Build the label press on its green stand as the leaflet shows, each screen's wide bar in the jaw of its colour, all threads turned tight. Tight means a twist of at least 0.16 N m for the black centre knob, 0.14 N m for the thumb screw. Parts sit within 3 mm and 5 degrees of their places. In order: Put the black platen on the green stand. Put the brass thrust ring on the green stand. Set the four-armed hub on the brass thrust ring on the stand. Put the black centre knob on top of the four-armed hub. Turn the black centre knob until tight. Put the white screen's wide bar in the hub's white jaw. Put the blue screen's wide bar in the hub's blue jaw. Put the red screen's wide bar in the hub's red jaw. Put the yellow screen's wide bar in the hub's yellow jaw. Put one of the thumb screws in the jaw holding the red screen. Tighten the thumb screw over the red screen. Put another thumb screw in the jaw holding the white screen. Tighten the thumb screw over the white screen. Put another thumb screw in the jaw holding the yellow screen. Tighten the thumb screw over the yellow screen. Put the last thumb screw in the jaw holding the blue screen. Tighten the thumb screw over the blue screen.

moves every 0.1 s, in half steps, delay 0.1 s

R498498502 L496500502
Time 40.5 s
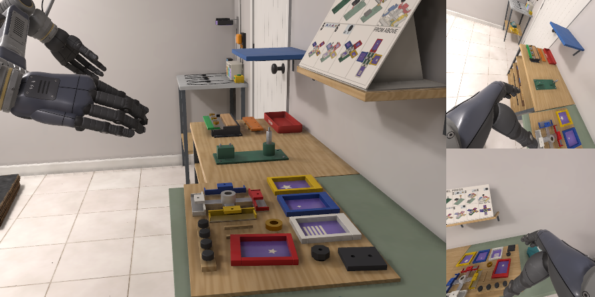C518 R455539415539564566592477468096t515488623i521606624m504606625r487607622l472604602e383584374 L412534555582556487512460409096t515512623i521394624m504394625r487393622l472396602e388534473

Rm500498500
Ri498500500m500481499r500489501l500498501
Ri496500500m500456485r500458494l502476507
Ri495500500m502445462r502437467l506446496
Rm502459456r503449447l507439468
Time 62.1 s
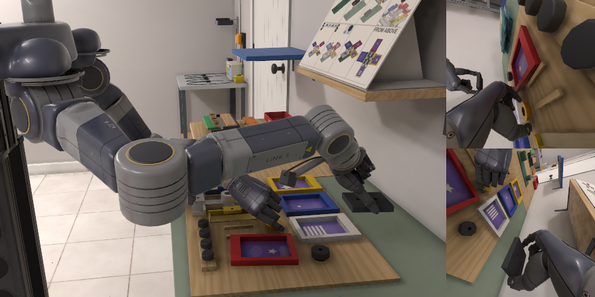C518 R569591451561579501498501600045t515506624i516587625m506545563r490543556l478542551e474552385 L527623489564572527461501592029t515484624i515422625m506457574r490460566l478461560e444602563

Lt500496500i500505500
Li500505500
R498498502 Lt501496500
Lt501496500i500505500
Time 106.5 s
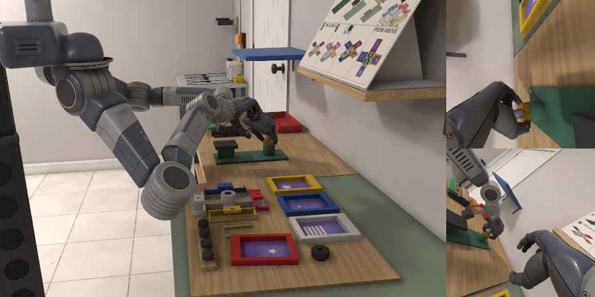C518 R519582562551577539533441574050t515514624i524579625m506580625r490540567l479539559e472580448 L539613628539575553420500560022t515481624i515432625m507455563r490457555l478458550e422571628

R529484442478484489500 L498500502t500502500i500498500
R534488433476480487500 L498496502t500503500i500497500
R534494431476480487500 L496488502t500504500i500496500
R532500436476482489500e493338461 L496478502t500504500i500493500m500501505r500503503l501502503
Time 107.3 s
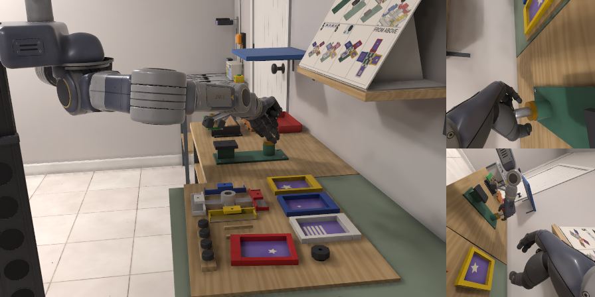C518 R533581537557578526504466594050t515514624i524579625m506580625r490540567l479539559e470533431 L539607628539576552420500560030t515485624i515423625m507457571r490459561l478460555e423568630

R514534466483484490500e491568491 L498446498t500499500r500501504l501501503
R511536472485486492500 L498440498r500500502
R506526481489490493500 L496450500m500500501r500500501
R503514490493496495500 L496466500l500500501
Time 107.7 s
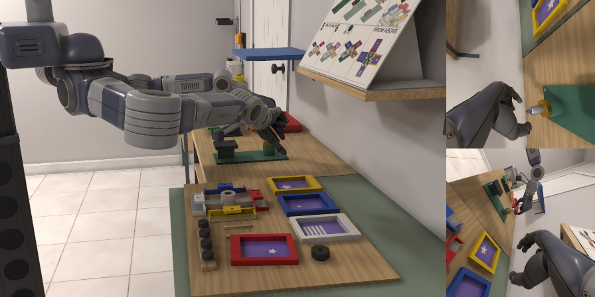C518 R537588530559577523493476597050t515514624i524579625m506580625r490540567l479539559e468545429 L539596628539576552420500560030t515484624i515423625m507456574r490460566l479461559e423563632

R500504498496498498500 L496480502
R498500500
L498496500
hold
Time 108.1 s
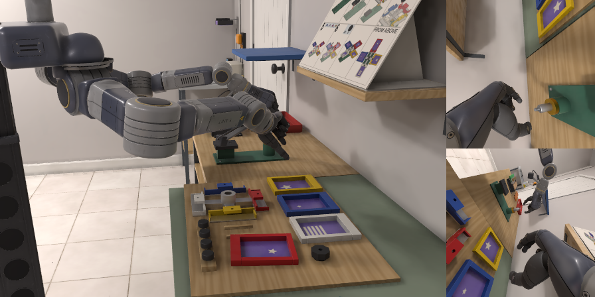C518 R537589529560577522491479597050t515514624i524579625m506580625r490540567l479539559e468546429 L539593628539576552420500560029t515484624i515423625m507456574r490460566l479461559e424562632

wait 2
Lt500501500i500498500
Lt500507501i501491501m499499511
Lt500517501i505481501m498488533
Lt500523499i505476499m499459547
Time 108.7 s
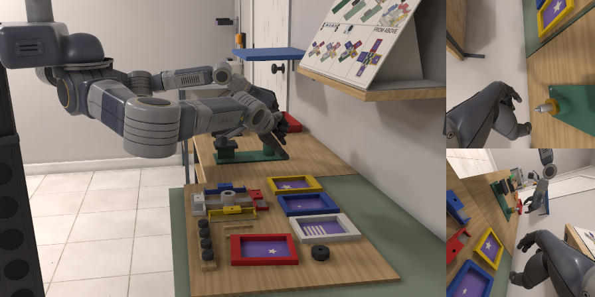C518 R537589529560577522492479597050t515514624i524579625m506580625r490540567l479539559e468546429 L539592628539576552420500560036t515488625i516417626m506457581r490460566l479461559e424562632

Lt500521498i506482498m501445537
Li505490498m502452517
Lm501472503
hold
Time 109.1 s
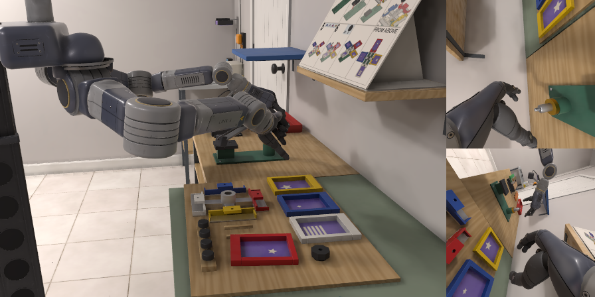C518 R537589529560577522492479597050t515514624i524579625m506580625r490540567l479539559e468546429 L539592628539576552420500560096t515511623i523395625m506401626r490460566l479461559e424562632

hold
hold
B500500496
B500500484
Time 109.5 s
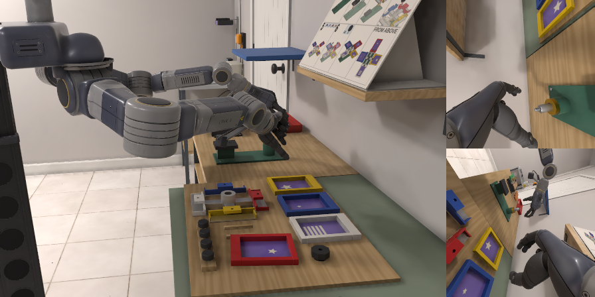C518 R537589529560577522492479597050t515514624i524579625m506580625r490540567l479539559e467546428 L539592627539576552420500560096t515512623i524395625m506393626r490460566l479461559e424562632

B501500467
B502500451
B502501440
B501501435
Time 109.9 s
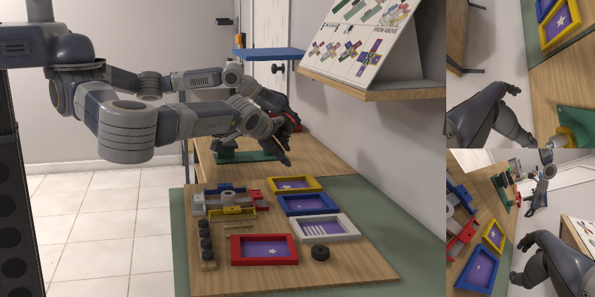C518 R537590508562577514505479598050t515514624i524579625m506580625r490540567l479539559e454546418 L552593606546576546429500570096t515512623i524395625m506393626r490460566l479461559e438562625

B501500435
L496498502500500500500 B502500441
L496498500 B502501450
B501501464
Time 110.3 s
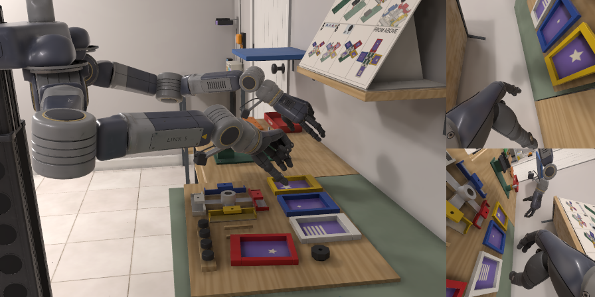C518 R532589480564577502522478595050t515514624i524579625m506580625r490540567l479539559e434546407 L564592574553576538443499582096t515512623i524395625m506393626r490460566l479461559e456562614

B500500481
hold
hold
hold
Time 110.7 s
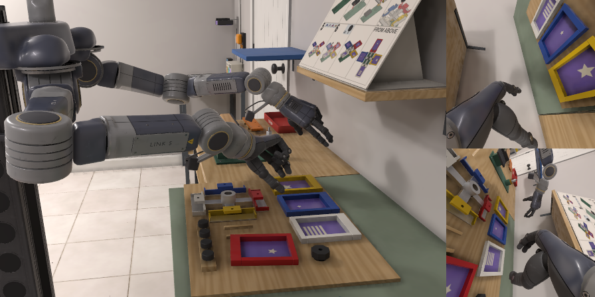C518 R530589476564577500525479594050t515514624i524579625m506580625r490540567l479539559e430546405 L565592568554576536445500584096t515512623i524395625m506393626r490460566l479461559e459562611

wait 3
L498498502
hold
hold
L496498500
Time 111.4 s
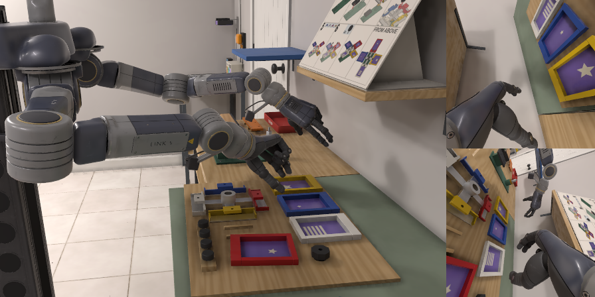C518 R530589476564577500526479594050t515514624i524579625m506580625r490540567l479539559e430546405 L566593568554576536445500584096t515512623i524395625m506393626r490460566l479461559e459562611

L487502495500498500500
L474506487t500492501i500504500m500504499
L456510473498494502500t500484501i500512500m500512499
L439514459496492502500t500485501i500511500
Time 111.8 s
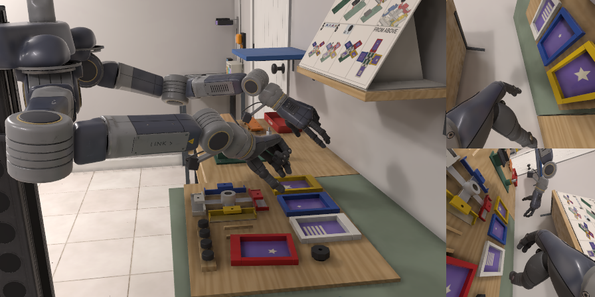C518 R530589476564577500526479594050t515514624i524579625m506580625r490540567l479539559e430546405 L561594565553577537444500583089t515504624i524401627m506399625r490460566l479461559e457564612

L425516449498490502500t500488500i500507499m500512500
L417520444498488502500i500509499m500513500
L414522442497488504500t500493500i500511500m500512500e491528493
L414522442497488504500t500495500i500501500m501500500e494524487
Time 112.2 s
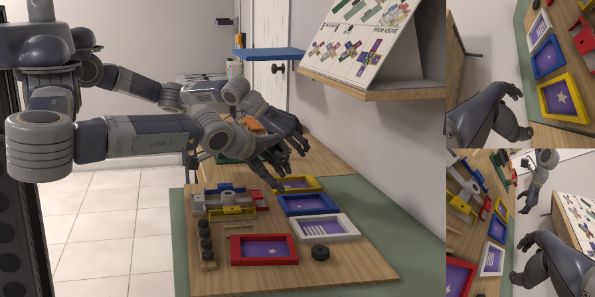C518 R530589476564577500526479594050t515514624i524579625m506580625r490540567l479539559e430546405 L544598553549578539437500578062t515492624i524415625m506415625r490460566l479461559e454571612

L414522442497488504500t500489500i500501500m500501500r500500498l500499499e495526478
L412522440497488504500t500499500i500501500m500501500r500501500l500499500e497528472
L412522442498488504500t500496500i500507500m500506500r500500499e500526468
L414520442498488502500t500503500i500503500m500503500r500500501e501524462
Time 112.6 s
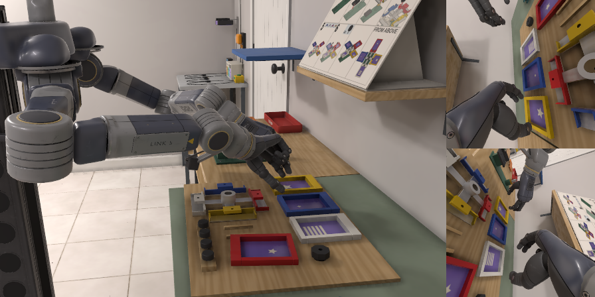C518 R530590476564577500526479594050t515514624i524579625m506580625r490540567l479539559e430546405 L525603540543580541430500572054t515486624i524417625m506417625r490460565l478461559e454577607

L414520442496488502500t500497500e501524458
L417520444497488504500t500502500m500501500e502522453
L423520449498488504500e504518451
L432516454498490502500e503514455
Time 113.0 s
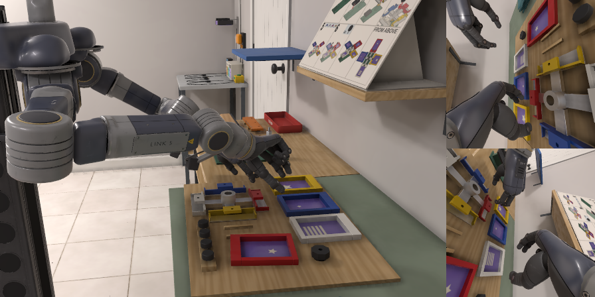C518 R530589476564577500526479594050t515514624i524579625m506580625r490540567l479539559e430546405 L507608527537582543424500565053t515486624i524419625m506419625r490460566l478460559e454582598

L450512468498494502500
L470506482
L485504492500498502500
hold
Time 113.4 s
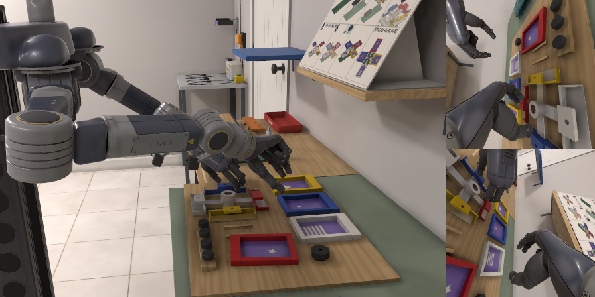C518 R530589476564577500526479594050t515514624i524579625m506580625r490540567l479539559e430546405 L500610522535583544422500563054t515487624i524419625m506419625r490460566l478460559e454583592

hold
hold
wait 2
L500496504
hold
